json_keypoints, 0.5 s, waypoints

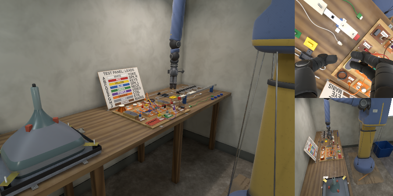R -23 -833 861, 0 -1 -100, 74 67 -1, 33, tips 0 -29 158, 15 27 160, -15 27 160. Base. Camera 1103 204 1232, -61 -74 -29, -77 63 0
{"arm": {"points": [-22.8, -832.3, 981.2, -43.0, -851.3, 861.5, -3.4, -815.7, 861.0], "thumb": [0.0, -28.7, 158.4], "index": [15.2, 26.8, 159.7], "middle": [-15.2, 27.2, 160.0]}, "base": [0.0, 0.0, 0.000]}

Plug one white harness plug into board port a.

{"arm": {"points": [-27.1, -848.5, 969.2, -47.1, -865.7, 849.2, -7.7, -830.6, 849.2], "thumb": [0.0, -28.2, 158.7], "index": [15.2, 26.5, 159.9], "middle": [-15.2, 27.6, 160.6]}, "base": [13.8, -3.2, -0.023]}
